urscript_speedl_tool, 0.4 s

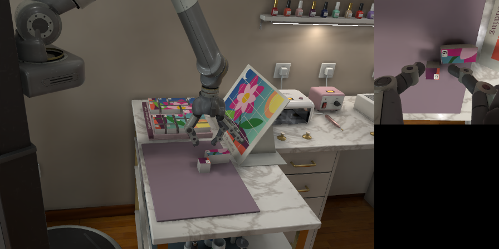R 104 612 1119, 0 100 1, 98 0 17, 43, tips 0 -34 176, 30 125 157, 0 32 178, -30 123 159. Base. Camera 717, 3 44 90, 100 -6 0

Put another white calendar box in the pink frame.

speedl(in_tool([-0.110, -0.017, 0.034, 0.00, 0.00, 0.00]), a=5)
rq_move(183)
set_thumb([0.000, 0.000, 0.000])
set_index([0.000, 0.000, 0.000])
set_middle([0.000, 0.000, 0.000])
set_ring([0.000, 0.000, 0.000])
set_base([0.000, 0.000, 0.000])
